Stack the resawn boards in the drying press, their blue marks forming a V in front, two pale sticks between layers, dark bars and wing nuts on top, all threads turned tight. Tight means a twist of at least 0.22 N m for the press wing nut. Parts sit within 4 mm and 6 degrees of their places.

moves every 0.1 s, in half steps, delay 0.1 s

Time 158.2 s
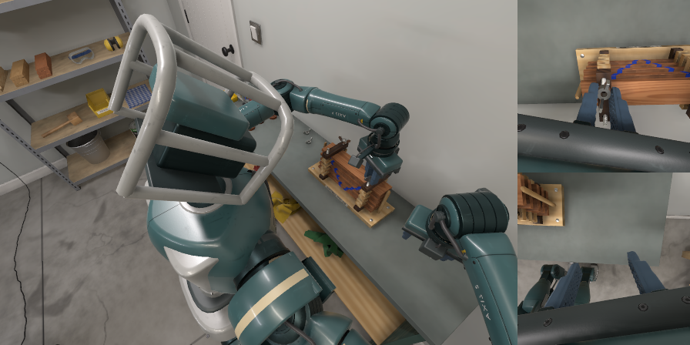C549 R573633302518597518575499433064e557597220 L562641356507600502470500596017e502597404

hold
hold
L500504500
L500494500
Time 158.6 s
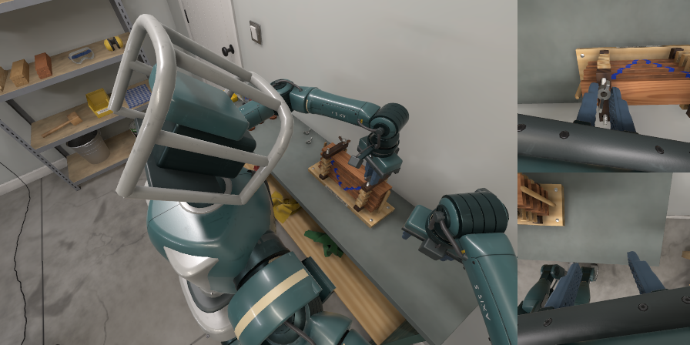C549 R573633302518597518575499433064e557597220 L562642356507600502470500595017e502597404

L500492500
hold
hold
hold
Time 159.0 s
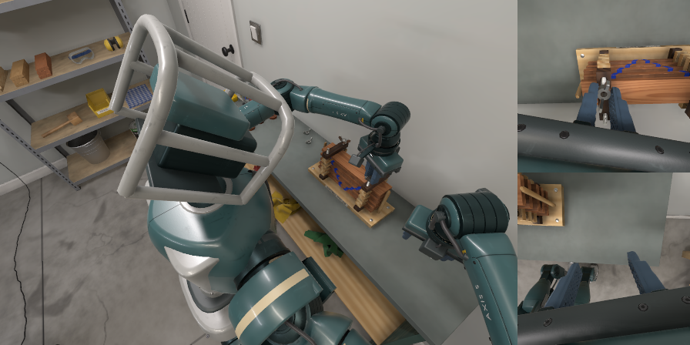C549 R573633302518597518575499433064e557597220 L562641356507600502470500596017e502597404

L502502500502502496500
L504504498501504492500
L502506500501504492500
L500506500
